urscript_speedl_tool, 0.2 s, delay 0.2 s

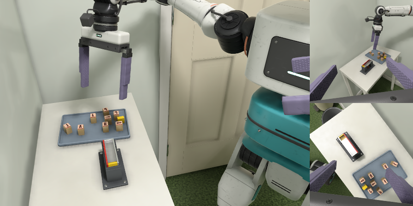R -147 393 665, -10 98 -20, -87 1 50, 128. L 215 199 355, -82 37 44, 47 0 88, 128. Base. Camera 614, 0 55 83, 100 0 0

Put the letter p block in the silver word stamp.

speedl(in_tool([-0.139, 0.148, 0.018, -0.16, -0.05, 0.65]), a=5) # right
rq_move(0) # right
speedl(in_tool([0.000, 0.000, 0.000, 0.00, 0.00, 0.00]), a=5) # left
rq_move(0) # left
set_base([0.000, 0.000, 0.00])
